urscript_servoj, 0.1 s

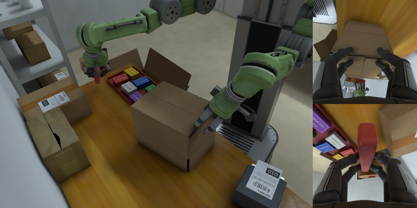R joints 18 27 54 15 16 -125 63, 556 -472 925, -22 -40 -89, 77 -63 10, 15, tips 18 -14 146, 18 17 146, -18 17 146, -18 -15 146. L joints -3 5 61 48 81 -139 -109, 566 61 956, 4 -45 -89, 100 8 0, 55, tips 19 36 147, 18 -35 147, -18 -38 147, -18 37 147. Torso joints 705. Base. Camera 1056 299 1536, -54 -49 -69, -62 78 -7
servoj([0.3134, 0.4756, 0.9430, 0.2649, 0.2868, -2.1801, 1.0957]) # right
rq_move(225) # right
set_thumb([0.018, -0.014, 0.146]) # right
set_index([0.018, 0.017, 0.146]) # right
set_middle([-0.018, 0.017, 0.146]) # right
set_ring([-0.018, -0.015, 0.146]) # right
servoj([-0.0476, 0.0856, 1.0688, 0.8425, 1.4171, -2.4250, -1.9074]) # left
rq_move(144) # left
set_thumb([0.019, 0.036, 0.147]) # left
set_index([0.018, -0.035, 0.147]) # left
set_middle([-0.018, -0.038, 0.147]) # left
set_ring([-0.018, 0.037, 0.147]) # left
set_torso([0.705])
set_base([0.000, 0.000, 0.0000])

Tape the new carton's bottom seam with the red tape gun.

servoj([0.3444, 0.4983, 0.9442, 0.2820, 0.4205, -2.2488, 1.3770]) # right
rq_move(255) # right
set_thumb([0.018, 0.013, 0.131]) # right
set_index([0.018, -0.024, 0.122]) # right
set_middle([-0.018, -0.021, 0.122]) # right
set_ring([-0.018, 0.025, 0.121]) # right
servoj([-0.0559, 0.0768, 1.0513, 0.8497, 1.3758, -2.3963, -1.9361]) # left
set_thumb([0.019, 0.035, 0.147]) # left
set_middle([-0.018, -0.039, 0.148]) # left
set_ring([-0.018, 0.038, 0.148]) # left
set_torso([0.707])
set_base([0.000, 0.000, -0.0001])
